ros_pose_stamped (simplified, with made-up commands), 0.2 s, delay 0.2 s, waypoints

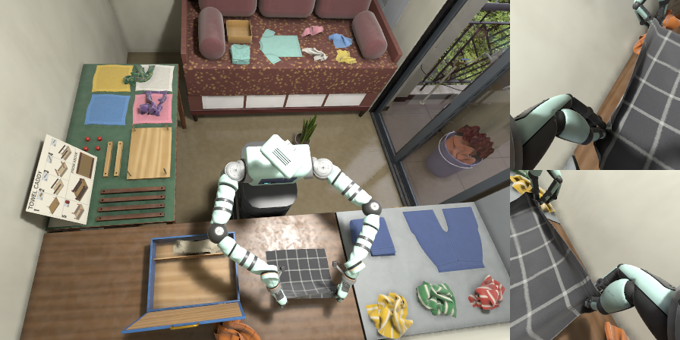R 696 -41 127, 16 7 -99, 89 41 17, 0, tips 12 35 104, 22 39 105, 2 38 106. L 697 234 127, 16 -7 -98, -91 37 -18, 0, tips 12 -33 105, 20 -42 105, 4 -44 106. Base. Camera 720 -302 1580, -44 13 -89, 10 99 9
right_pose: {position: {x: 0.6959, y: -0.0407, z: 0.1271}, orientation: {x: 0.537, y: 0.839, z: 0.072, w: 0.048}}
right_gripper: {position: 0.0000}
right_thumb: {thumb_x: 0.0123, thumb_y: 0.0349, thumb_z: 0.1045}
right_index: {index_x: 0.0217, index_y: 0.0394, index_z: 0.1047}
right_middle: {middle_x: 0.0020, middle_y: 0.0385, middle_z: 0.1060}
left_pose: {position: {x: 0.6972, y: 0.2340, z: 0.1270}, orientation: {x: -0.555, y: 0.827, z: -0.074, w: 0.048}}
left_gripper: {position: 0.0000}
left_thumb: {thumb_x: 0.0117, thumb_y: -0.0335, thumb_z: 0.1049}
left_index: {index_x: 0.0199, index_y: -0.0416, index_z: 0.1052}
left_middle: {middle_x: 0.0041, middle_y: -0.0438, middle_z: 0.1059}
base: {forward: 0.0000, left: 0.0000, turn_left: 0.000}

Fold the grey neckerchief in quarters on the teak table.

right_pose: {position: {x: 0.6810, y: -0.0392, z: 0.1271}, orientation: {x: 0.537, y: 0.839, z: 0.072, w: 0.048}}
right_thumb: {thumb_x: 0.0142, thumb_y: 0.0514, thumb_z: 0.0979}
right_index: {index_x: 0.0162, index_y: 0.0300, index_z: 0.1003}
right_middle: {middle_x: 0.0038, middle_y: 0.0321, middle_z: 0.1024}
left_pose: {position: {x: 0.6873, y: 0.2351, z: 0.1270}, orientation: {x: -0.555, y: 0.827, z: -0.074, w: 0.048}}
left_thumb: {thumb_x: 0.0149, thumb_y: -0.0523, thumb_z: 0.0974}
left_index: {index_x: 0.0170, index_y: -0.0322, index_z: 0.1010}
left_middle: {middle_x: 0.0037, middle_y: -0.0380, middle_z: 0.1029}
base: {forward: -0.0001, left: 0.0002, turn_left: 0.000}
